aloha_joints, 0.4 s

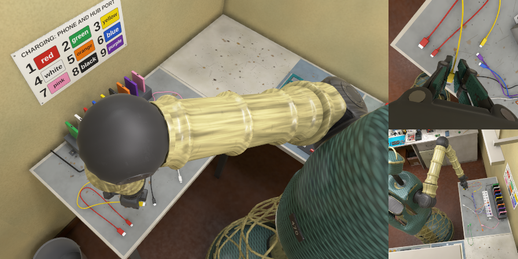R joints 118 -15 -11 122 118 -12 89, 576 -254 91, 6 -9 -99, -33 -94 7, 15. Torso joints 806. Camera 506 108 1117, -17 -51 -84, -98 20 7
[2.065, -0.260, -0.195, 2.123, 2.060, -0.216, 1.558, 0.13, 0.806]

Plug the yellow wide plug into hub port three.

[2.101, -0.184, -0.163, 2.136, 1.623, -0.148, 1.413, 0.05, 0.806]
